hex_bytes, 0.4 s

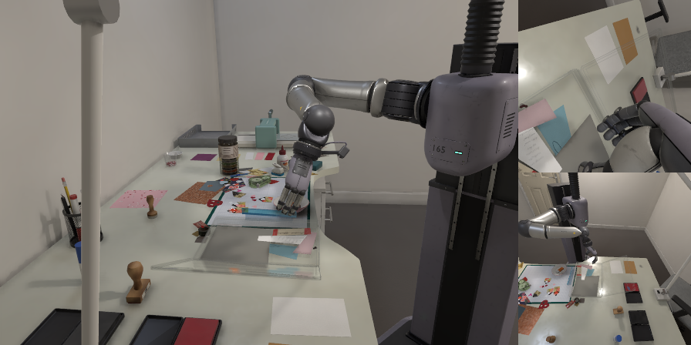R 62 359 781, -29 88 37, -26 30 -92, 39, tips 12 13 104, 18 65 105, 3 65 105, -11 66 102. Camera 487, -1 34 94, 100 4 0

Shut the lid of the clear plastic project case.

99EBFD5C586D4AE6B1835800800800800800800800800800800800800
